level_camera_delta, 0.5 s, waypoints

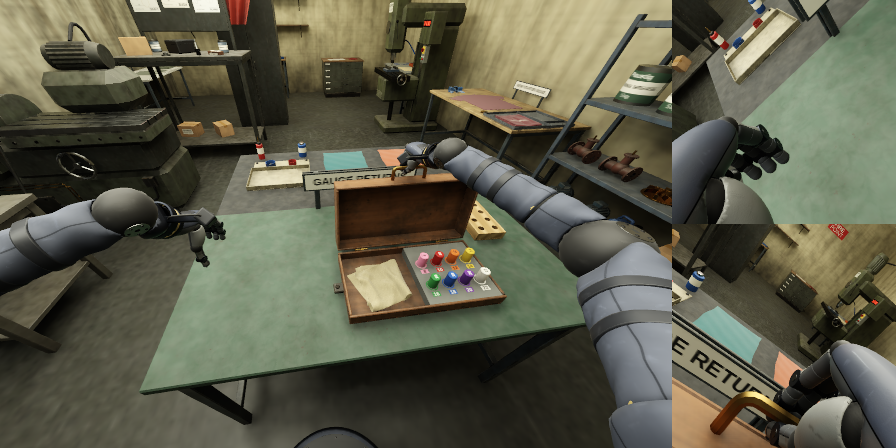R 229 363 673, -6 91 42, -12 -42 90, 0, tips 15 40 124, 21 52 125, 4 51 124, -12 50 122, -28 57 109. L -300 408 366, 0 100 0, 0 0 -100, 69, tips 15 -5 124, 21 -89 125, 4 -89 126, -12 -90 122, -28 -91 109. Base. Head 0 42. Camera 680, 0 67 74, 100 0 0

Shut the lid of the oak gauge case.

R511488422491500499500t502516493i499494497m500498499r500497498l500499499 L500500500t500500500i500500500m500500500r500500500l500499500 B500500500 E501500
